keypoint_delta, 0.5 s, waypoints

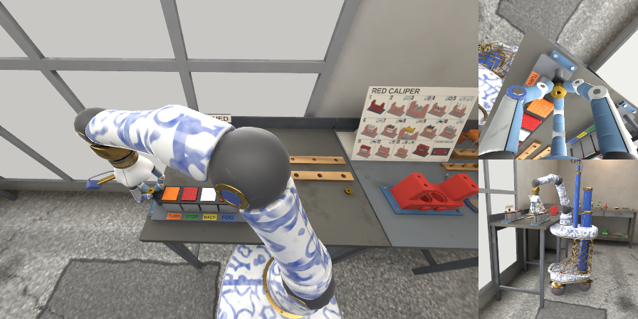R -276 467 264, 0 100 -1, -7 1 100, 18, tips 0 -17 146, 15 9 146, -14 9 146. Base. Head 0 50. Camera 1441, 0 77 64, 100 0 0

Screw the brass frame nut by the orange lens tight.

R500498499480501527524500477t500516492i479490488m519486487 B500500500
